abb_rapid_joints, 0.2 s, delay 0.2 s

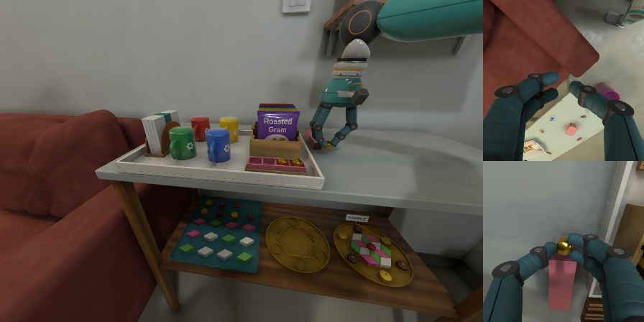R joints 65 79 -43 100 83 -87 -35, 496 -370 41, 2 0 -100, 33 94 1, 13, tips 0 -16 145, 12 13 147, -12 14 147. L joints 65 101 -28 111 104 -97 48, 419 401 206, 1 0 -100, -97 -24 -1, 13, tips 0 16 146, 12 -14 147, -12 -14 147. Torso joints 414. Base. Head -18 28. Camera 187 -28 192, 84 -27 -47, -31 -95 0
T_ROB_R: MoveAbsJ [64.6,79.0,-43.2,100.0,83.1,-86.6,-35.3], vmax, fine, tool0;
T_ROB_R: g_MoveTo 12.8;
T_ROB_R: Set_thumb [0.0,-16.2,145.5];
T_ROB_R: Set_index [11.5,13.1,146.6];
T_ROB_R: Set_middle [-11.5,14.4,147.1];
T_ROB_L: MoveAbsJ [64.6,100.9,-27.7,111.4,104.4,-96.9,48.4], vmax, fine, tool0;
T_ROB_L: g_MoveTo 12.7;
T_ROB_L: Set_thumb [0.0,15.6,145.6];
T_ROB_L: Set_index [11.5,-14.3,147.0];
T_ROB_L: Set_middle [-11.5,-14.1,146.6];
Set_torso [414.4];
Set_base [0.0,0.0,0.0];
Set_head [-18.1,28.0];

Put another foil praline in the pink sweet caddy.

T_ROB_R: MoveAbsJ [67.5,81.3,-40.7,111.6,84.4,-88.9,-46.8], vmax, fine, tool0;
T_ROB_R: g_MoveTo 0.0;
T_ROB_R: Set_thumb [0.0,-11.8,143.7];
T_ROB_R: Set_index [11.5,10.5,145.4];
T_ROB_R: Set_middle [-11.5,10.1,145.9];
T_ROB_L: MoveAbsJ [64.7,100.8,-27.8,111.4,104.4,-97.0,48.4], vmax, fine, tool0;
T_ROB_L: g_MoveTo 12.9;
T_ROB_L: Set_thumb [0.0,15.7,145.6];
T_ROB_L: Set_index [11.5,-14.4,147.0];
T_ROB_L: Set_middle [-11.5,-14.2,146.5];
Set_base [0.1,0.0,0.0];
